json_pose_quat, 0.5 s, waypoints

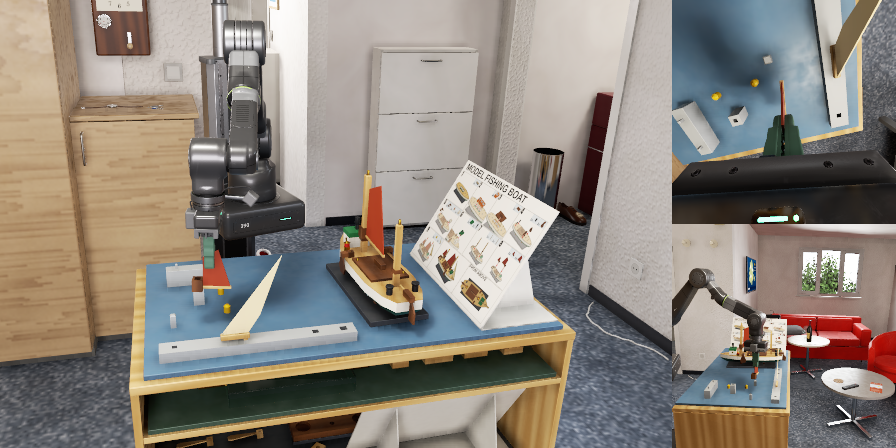R 603 -320 164, -1 -2 -100, 91 -42 0, 1. Base. Camera 1787 -701 713, -81 47 -35, 49 87 3
{"arm": {"position": [0.603, -0.320, 0.164], "rotation": [0.007, 0.843, 0.538, -0.011], "gripper": 0.001}, "base": [0.000, 0.000, 0.000]}

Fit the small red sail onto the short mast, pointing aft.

{"arm": {"position": [0.675, -0.179, 0.249], "rotation": [0.004, 0.952, 0.307, -0.010], "gripper": 0.000}}
